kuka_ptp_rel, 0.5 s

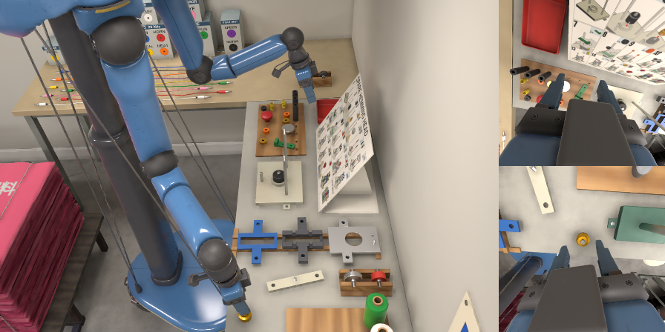R joints 57 -4 93 10 -86 -71, 297 -477 91, 17 5 -98, 25 -97 -1, 52. L joints 5 3 108 0 -96 0, 505 251 223, 26 2 -97, 8 -100 0, 64. Torso joints 816. Base. Camera 453 -1087 1175, -10 71 -69, 99 6 -9

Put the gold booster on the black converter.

R: PTP_REL {A1 -0.09, A2 0.79, A3 -5.60, A4 0.01, A5 4.76, A6 -1.32}
